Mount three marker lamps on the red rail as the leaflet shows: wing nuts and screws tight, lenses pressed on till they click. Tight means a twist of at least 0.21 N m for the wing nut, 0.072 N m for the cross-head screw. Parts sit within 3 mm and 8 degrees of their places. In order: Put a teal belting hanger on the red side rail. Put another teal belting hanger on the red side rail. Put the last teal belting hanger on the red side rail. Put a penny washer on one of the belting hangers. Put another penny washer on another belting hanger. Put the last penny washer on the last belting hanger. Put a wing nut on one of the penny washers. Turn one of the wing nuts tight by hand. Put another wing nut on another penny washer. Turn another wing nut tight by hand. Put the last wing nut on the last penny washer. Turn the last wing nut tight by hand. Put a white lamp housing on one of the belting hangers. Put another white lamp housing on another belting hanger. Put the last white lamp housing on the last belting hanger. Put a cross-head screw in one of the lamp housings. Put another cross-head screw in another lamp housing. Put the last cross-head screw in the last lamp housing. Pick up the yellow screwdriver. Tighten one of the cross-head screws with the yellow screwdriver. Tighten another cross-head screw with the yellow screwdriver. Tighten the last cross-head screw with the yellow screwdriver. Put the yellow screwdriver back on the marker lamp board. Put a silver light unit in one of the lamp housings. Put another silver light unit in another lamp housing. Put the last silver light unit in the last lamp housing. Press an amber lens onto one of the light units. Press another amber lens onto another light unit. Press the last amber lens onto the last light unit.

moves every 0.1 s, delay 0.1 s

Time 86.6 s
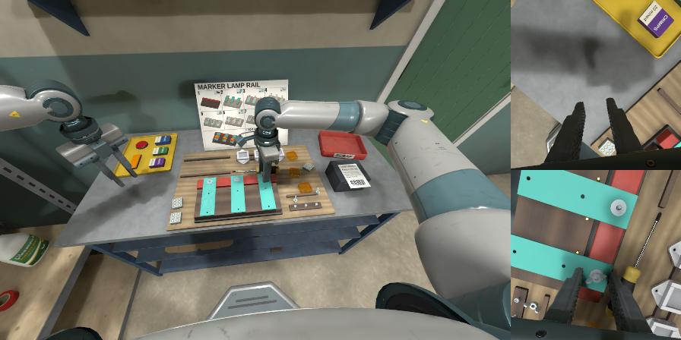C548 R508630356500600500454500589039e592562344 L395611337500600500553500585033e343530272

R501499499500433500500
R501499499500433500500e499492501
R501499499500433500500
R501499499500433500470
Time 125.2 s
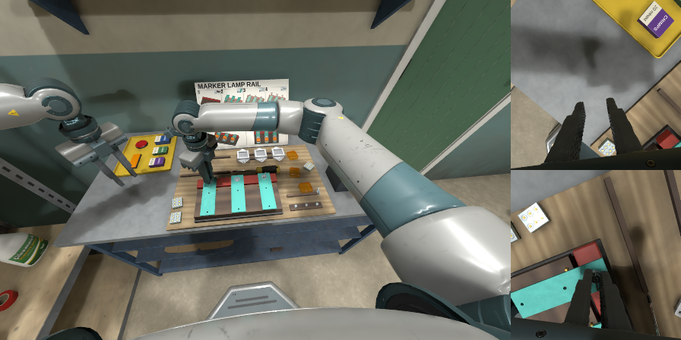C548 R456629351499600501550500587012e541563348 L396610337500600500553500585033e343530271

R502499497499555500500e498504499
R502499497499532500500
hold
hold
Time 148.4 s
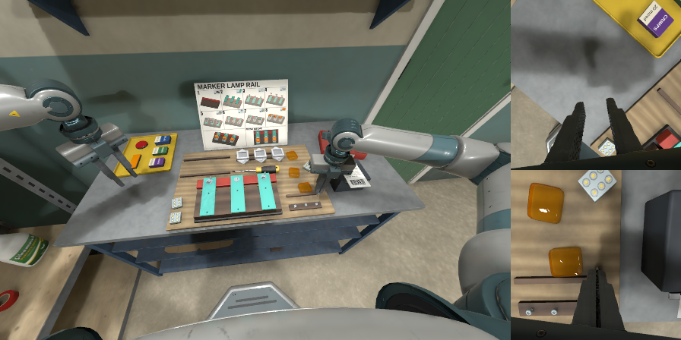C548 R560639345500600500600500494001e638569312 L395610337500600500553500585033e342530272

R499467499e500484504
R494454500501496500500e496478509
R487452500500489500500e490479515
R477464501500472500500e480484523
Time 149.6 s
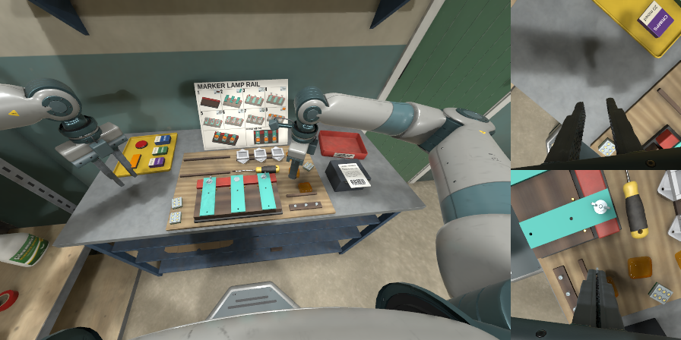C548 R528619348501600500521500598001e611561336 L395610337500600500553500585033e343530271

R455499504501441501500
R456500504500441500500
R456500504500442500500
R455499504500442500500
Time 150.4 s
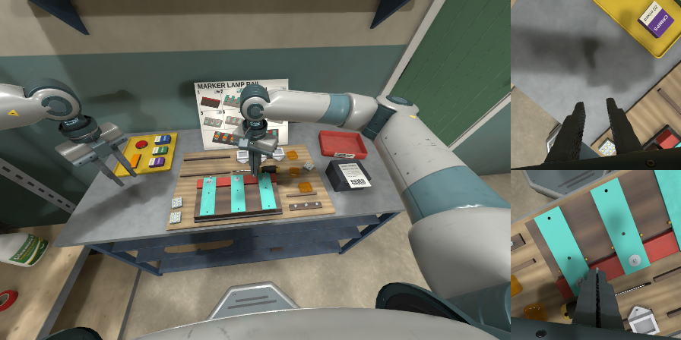C548 R495619352501600500404501527001e579560348 L395610337500600500553500585033e343530271

R459501503500445501500
R468508502500457501500
R479514502501472501500
R491513500501486501500
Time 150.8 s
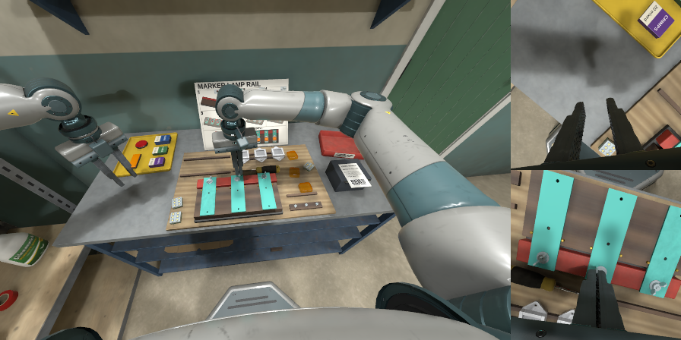C548 R483621353501600500403500474001e569559349 L395610337500600500553500585033e343530271

hold
hold
hold
hold
hold
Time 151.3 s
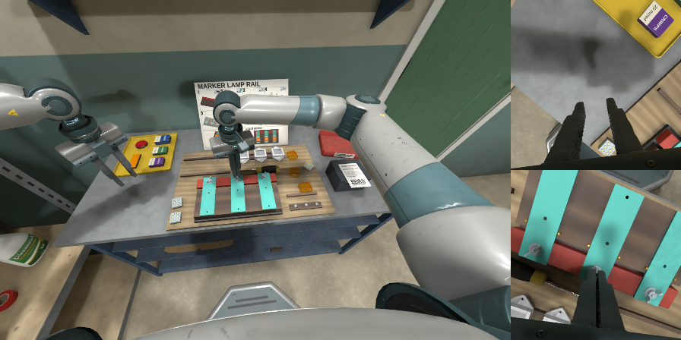C548 R482624353500600500406500467001e567561349 L395610337500600500553500585033e343530271

R501500500
R501501500
R501503499
R501505499
R501506499
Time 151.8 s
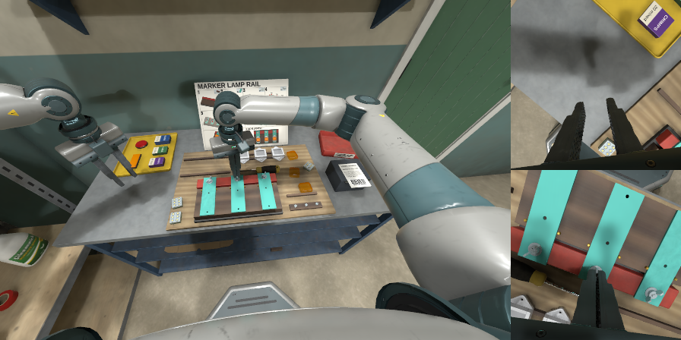C548 R482625353500600500406500467001e567562349 L395610337500600500553500585033e343530271

R501504499
R501502499
hold
R501500499500500500500
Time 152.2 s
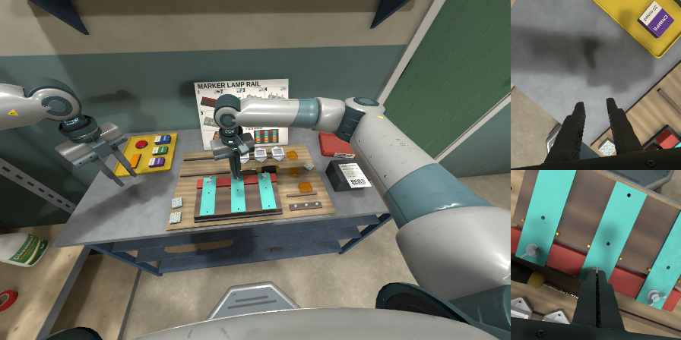C548 R482627353500600500406500467001e567562349 L395610337500600500553500585033e343530271

hold
hold
R501500499500524500500
R501500499500548500500
R501500499500563500500
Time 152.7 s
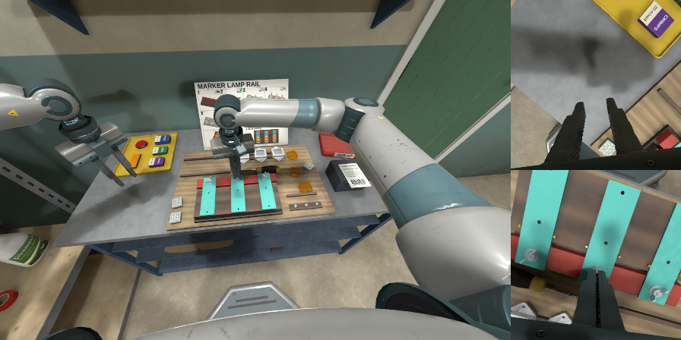C548 R482627353500600500402500483001e567563349 L395610337500600500553500585033e343530271

R501500499500567500500
R501500499500567501500e499506499
R501500499500567501500
R501500499500567500500
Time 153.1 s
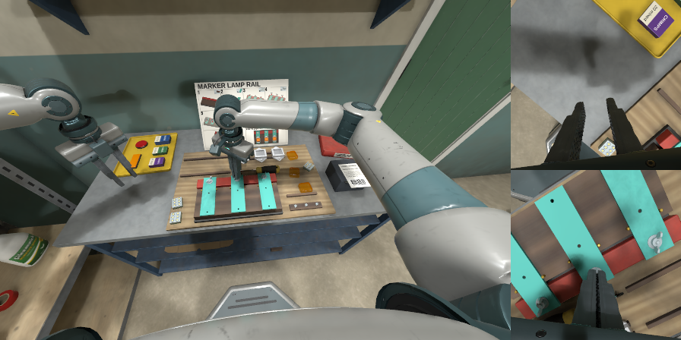C548 R482627353500600500428500570001e567566349 L395610337500600500553500585033e343530272

R501500499499567500500
R501500499499567500500
R501500499500567501500
R501500499500568501500e498507499
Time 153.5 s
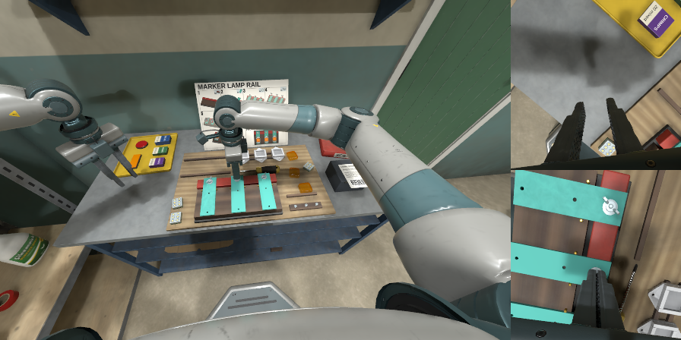C548 R482627354500600500505500600001e566570348 L395610337500600500553500585033e343530272

R501500499500568500500
R501500499500567501500
R501500499500567501500
R501501499500549501500e500500500
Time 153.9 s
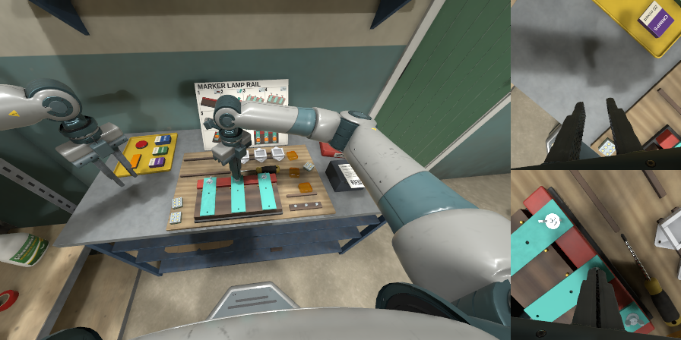C548 R482627353500600500579500561001e566572348 L395610337500600500553500585033e343530271

R501501499500506500500e502475504
R501502499500464500538e503468505
R501503499500441500500
R501504499500434500500
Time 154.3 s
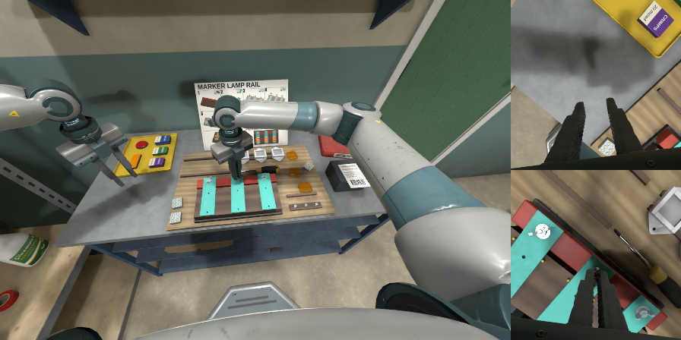C548 R482628353500600500572500569022e566565349 L395610337500600500553500585033e343530272

R501501500500433500500
R501501499500433500500
R501501499500433500500e501495500
R501501499500433501500
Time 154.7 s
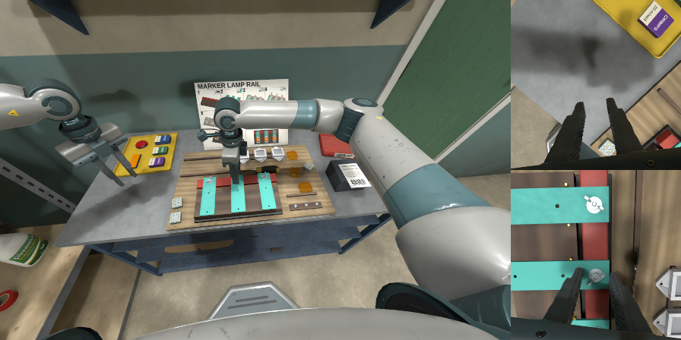C548 R482629353501600499485501599039e566563349 L395610337500600500553500585033e343530271

R501500500501433501500
R501500499501433500500
R501499499501433500500
R501499499500433500500e499493501
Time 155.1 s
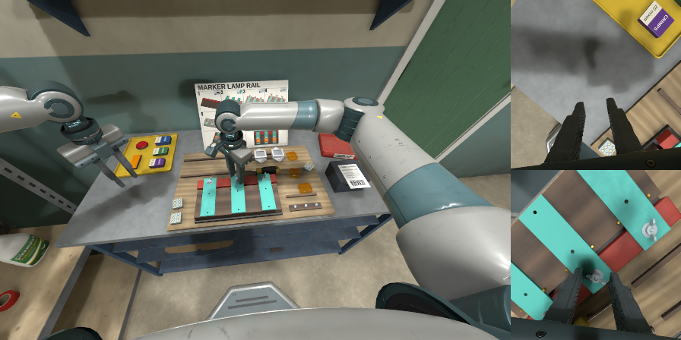C548 R482630353500600500422500562039e567562349 L395611337500600500553500585033e343531272

R501499500500433500500
R501499500500433500470
R501499499500462500500
R501499499500508500500
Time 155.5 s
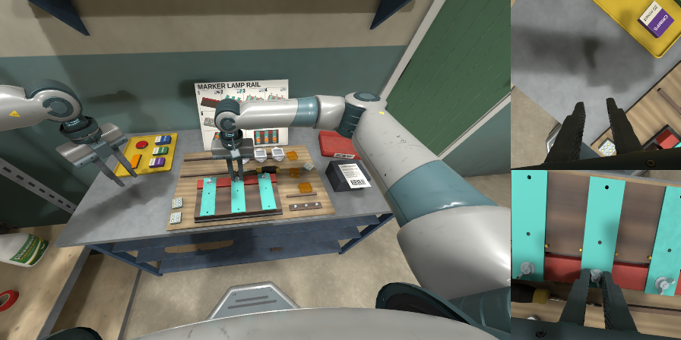C548 R482630353500600500401500484012e567559350 L395611337500600500553500585033e343530272

R501499499500546500500
R501499499500563501500e499503500
R501499499500567501497
R501499499500567500500
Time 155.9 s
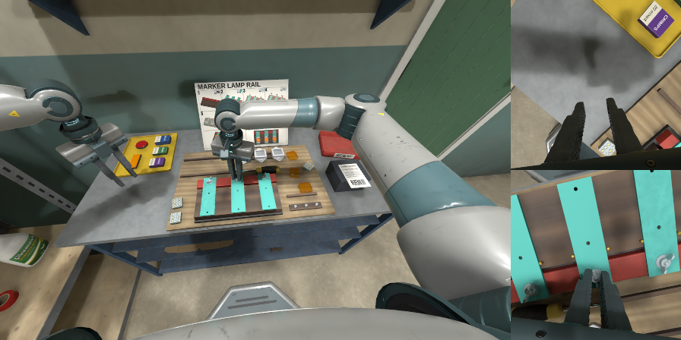C548 R482629353500600500411500546012e567560349 L395610337500600500553500585033e343530271

R501499499500567500500
R501499499500567500500
R501499499500568500500
R501499499500567500500e499506499
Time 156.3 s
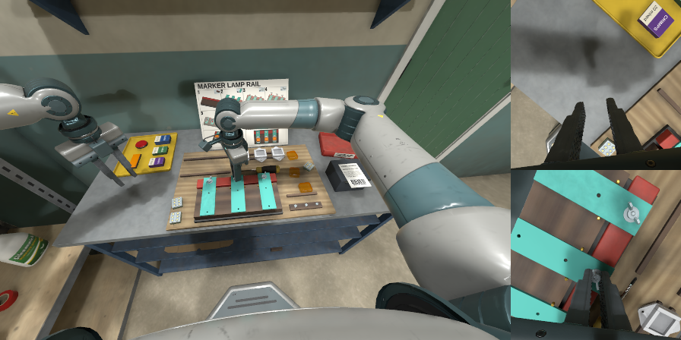C548 R482629353500600500476500597012e567562349 L395610337500600500553500585033e343530271

R501499499500567500500
R501499499500567500500
R501499499500568500500e498505500
R501499499500567500500
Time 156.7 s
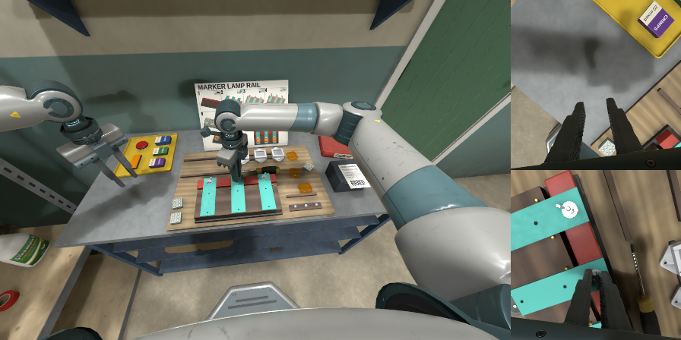C548 R482630353500600500548500588012e566565349 L395611337500600500553500585033e343530272

R501499499500562500528
R501499499500524500500e501497500
R501499499500479501500
R501499499500447500500
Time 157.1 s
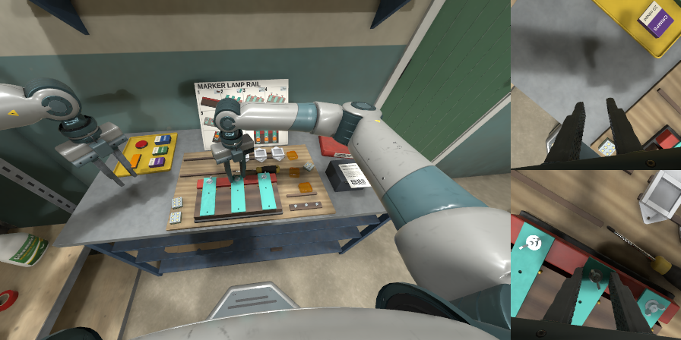C548 R482629353500600500583500556040e567564349 L395610337500600500553500585033e343530271

R501500499500436500500e499493501
R501499499500433500500
R501499499500433500500
R501499499500433500500
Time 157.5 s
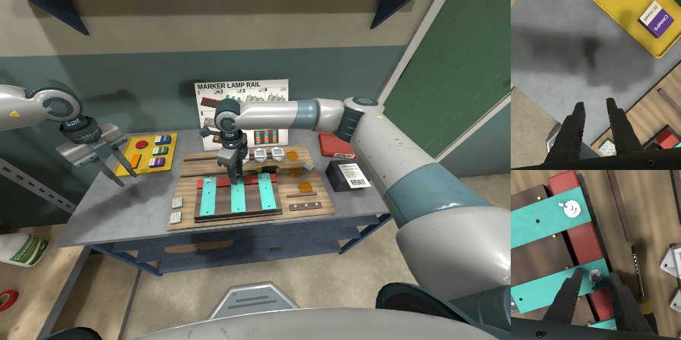C548 R482629353500600500525500597040e567562349 L395610337500600500553500585033e343530271

R501499499500433500500e498493501
R501499499500433500500
R501499499500433501500
R501499499500433501500
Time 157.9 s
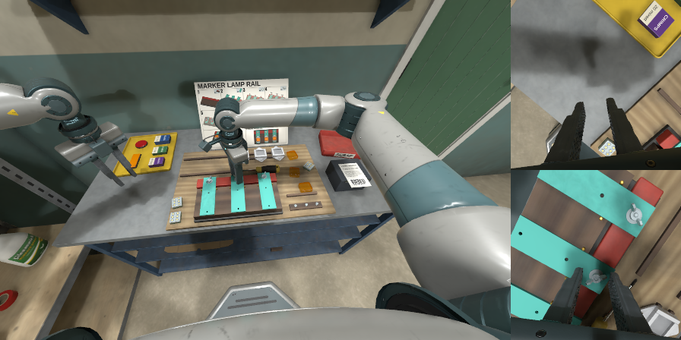C548 R482629353500600500435501576040e567559350 L395610337500600500553500585033e343530271

R501499500500433500500
R501499500501433500500e499495500
R501499499501433500500
R501499499500447500469
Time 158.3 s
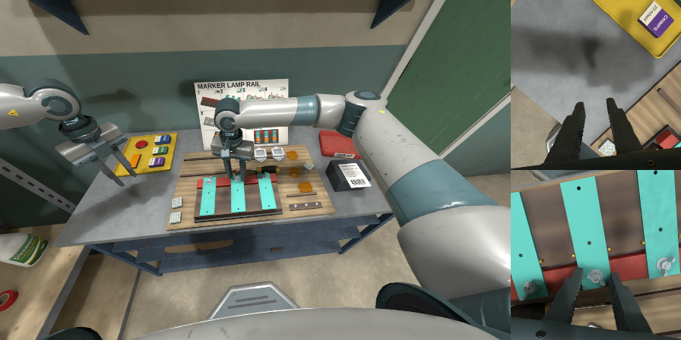C548 R482630353500600500400500501040e567559350 L395611337500600500553500585033e343530271

R501500499500489500500
R501499500500532501500
R501499500500558501500e500503500
R501499500500566501500
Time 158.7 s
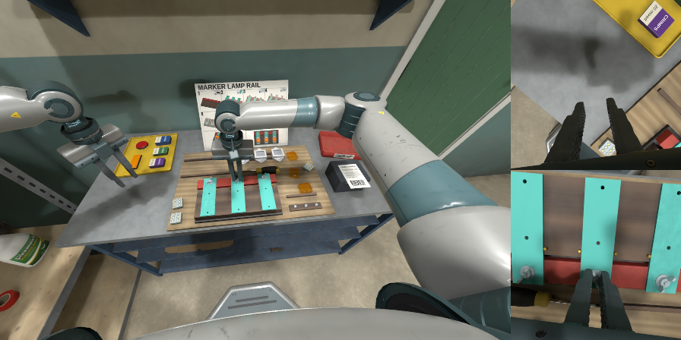C548 R482630353500600500401500517012e567559350 L395611337500600500553500585033e343530272

R501499500500568500500
R501499500500568500500
R501499500500567500500
R501499499500567500500e497502500
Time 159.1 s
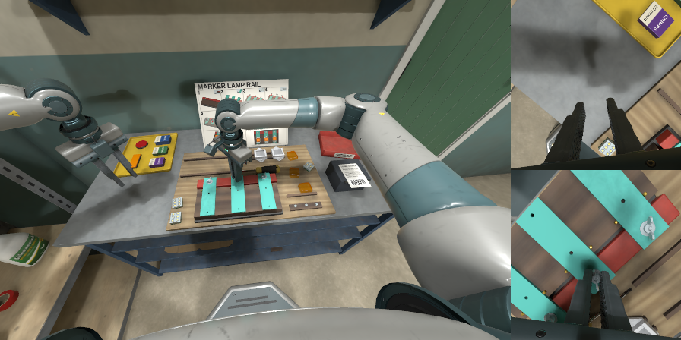C548 R482629353500600500449500586012e567561349 L395610337500600500553500585033e343530272

R502499499500567500500
R502499499500567500500
R502499499500567500500
R502499499500567500500
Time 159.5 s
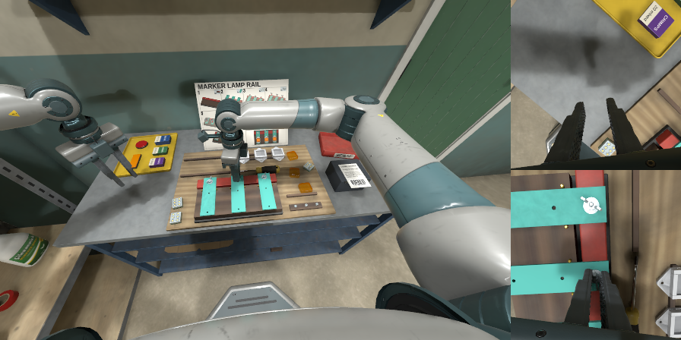C548 R482630353500600500531500595012e567562349 L395610337500600500553500585033e343530271

R502499499500567500500
R502499498499567500500e499507499
R501499498499555500500
R501499498500532500500
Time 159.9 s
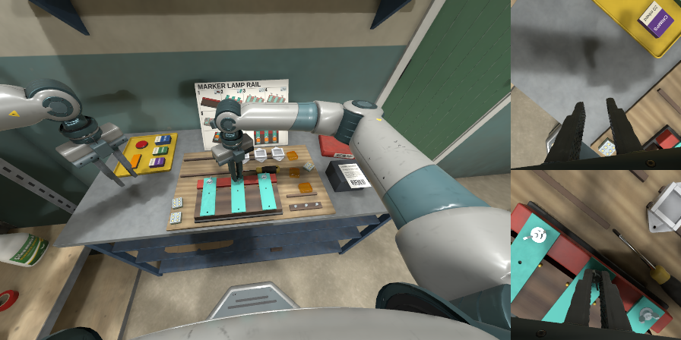C548 R482630354500600500590500543012e567565349 L395611337500600500553500585033e343530271

R501499498500512500500
hold
hold
R501499498500476500528
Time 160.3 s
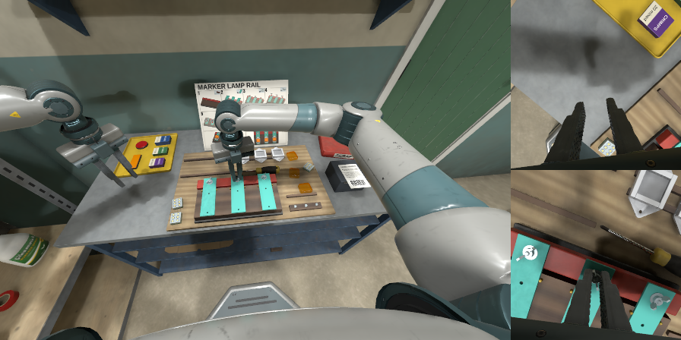C548 R482630354500600500595500533012e567565349 L395611337500600500553500585033e343530271

R501499498500452500500
R501499499500436500500
R501499499500433500500e500493501
R501499499500433500500
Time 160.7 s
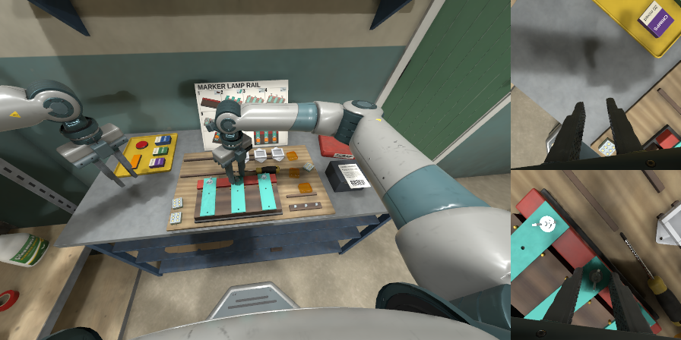C548 R482630353500600500561500579040e567564349 L395611337500600500553500585033e343530272

R501499499500433500500
R501499499500433500500
R501499500500433500500e497492501
R501499499500433500500
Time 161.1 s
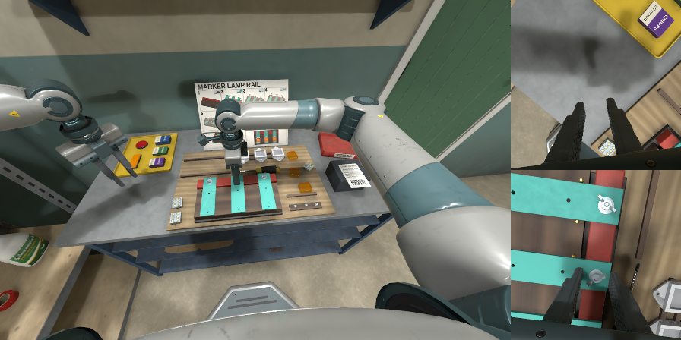C548 R482630353500600500470500595040e567561349 L395610337500600500553500585033e343530271

R501499499501433500500
R501499499501433500500
R501499500500433500500
R501499499500433500500
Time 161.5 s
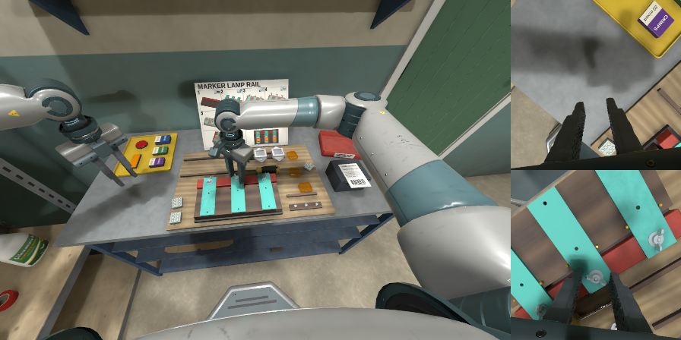C548 R482629353500600500408500540040e567559350 L395610337500600500553500585033e343530271

R501499499500433500500e500496500
R501499499500451500469
R501498500500494500500
R501500499500536501500
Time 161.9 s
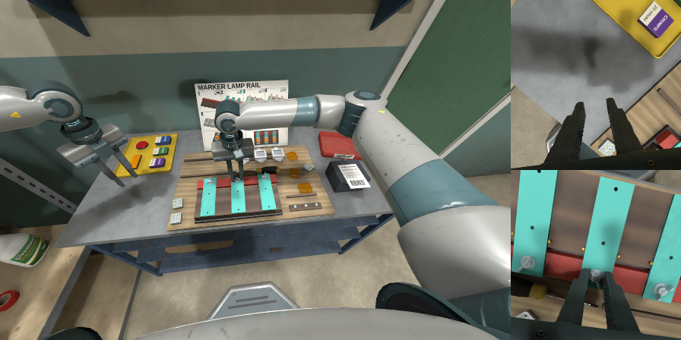C548 R482630353501600500401501483012e566559350 L395611337500600500553500585033e343531272

R501499499500560501500e500504500
R501499499500567500500
R501499499500568500500
R501500499500567500500
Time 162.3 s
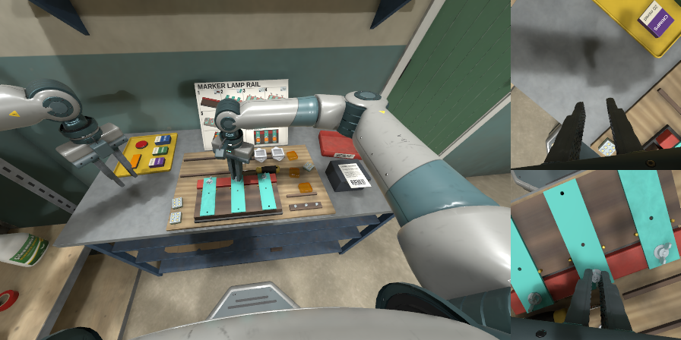C548 R482629353500600500413500550012e567559350 L395610337500600500553500585033e343530271

R501500499500567500500
R501500499500567500500e497503500
R501500499500567500500
R501500499500567500500
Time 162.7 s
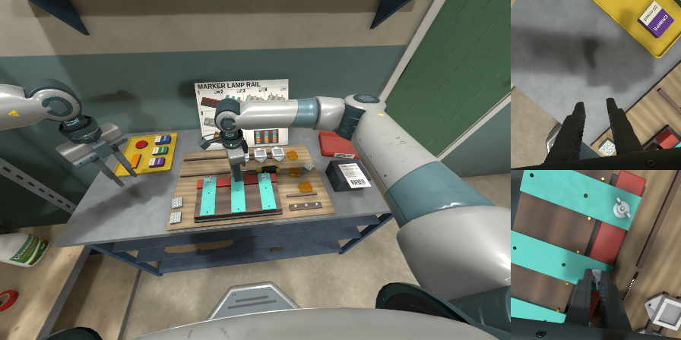C548 R482629354500600500480500598012e567561349 L395610337500600500553500585033e343530271

R501500499500567500500
R501500499500567500500
R501500499500567500500
R501500499500567500528e500507499
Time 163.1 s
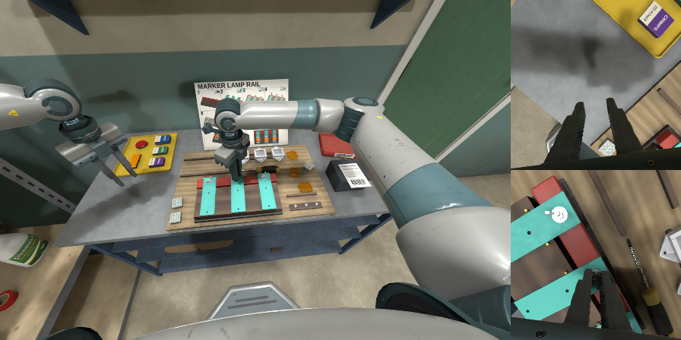C548 R482629353500600500569500573012e567563349 L395610337500600500553500585033e343530271

R501500499500538500500
R501499499500492500500
R501499499500454500500
R501499499500437500500
